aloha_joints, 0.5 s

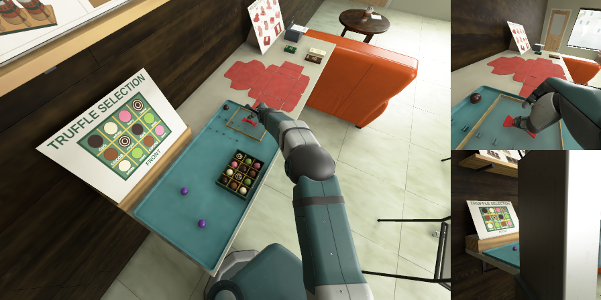R joints -57 70 57 5 48, 467 695 74, -20 52 -83, 93 35 0, 12, tips 15 28 124, 15 66 125, 7 43 74. Torso joints 710. Base. Head 55 58. Camera -20 230 797, 30 43 -85, 82 -57 0
[-0.997, 1.226, 0.989, 0.084, 0.837, 0.12, 0.015, 0.028, 0.124, 0.015, 0.066, 0.125, 0.007, 0.043, 0.074, 0.710, 0.000, 0.000, 0.000, 0.959, 1.014]

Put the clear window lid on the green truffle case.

[-0.998, 1.278, 0.980, 0.040, 0.837, 0.12, 0.015, 0.028, 0.124, 0.015, 0.066, 0.125, 0.007, 0.043, 0.073, 0.710, 0.000, 0.000, 0.000, 0.957, 1.014]
